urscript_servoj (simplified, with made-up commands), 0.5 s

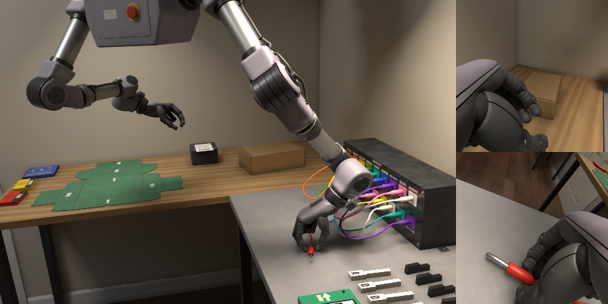R joints -26 39 65 76 -78 -143, 30 -494 15, -8 -1 -100, -36 93 2, 19, tips 15 29 125, 22 64 126, 5 64 125, -11 40 66, -27 38 59. L joints -43 5 134 52 -46 -11, 258 130 252, 11 -66 -75, -97 8 -21, 22, tips 15 -28 124, 22 -65 125, 5 -66 125, -11 -40 66, -27 -38 59. Torso joints 685. Base. Camera -904 -868 596, 79 53 -29, 54 -84 -6
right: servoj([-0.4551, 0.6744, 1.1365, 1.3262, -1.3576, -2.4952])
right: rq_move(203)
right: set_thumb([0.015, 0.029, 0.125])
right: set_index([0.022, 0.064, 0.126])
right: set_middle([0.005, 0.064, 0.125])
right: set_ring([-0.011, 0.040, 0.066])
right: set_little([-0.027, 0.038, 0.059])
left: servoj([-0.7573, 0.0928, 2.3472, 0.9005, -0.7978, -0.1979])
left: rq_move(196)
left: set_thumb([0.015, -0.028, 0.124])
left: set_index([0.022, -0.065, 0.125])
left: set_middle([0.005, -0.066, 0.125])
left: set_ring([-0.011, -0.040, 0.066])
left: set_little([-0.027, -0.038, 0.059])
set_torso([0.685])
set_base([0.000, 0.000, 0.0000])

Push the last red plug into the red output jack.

right: servoj([-0.4426, 0.6653, 1.1199, 1.3141, -1.3642, -2.4996])
right: rq_move(255)
right: set_thumb([0.015, 0.034, 0.124])
right: set_index([0.021, 0.057, 0.126])
right: set_middle([0.005, 0.054, 0.125])
right: set_ring([-0.012, 0.040, 0.065])
right: set_little([-0.027, 0.038, 0.060])
left: servoj([-0.7587, 0.0983, 2.3498, 0.9002, -0.7956, -0.1931])
left: set_thumb([0.014, -0.029, 0.125])
left: set_middle([0.005, -0.067, 0.125])
set_base([0.000, 0.000, 0.0004])
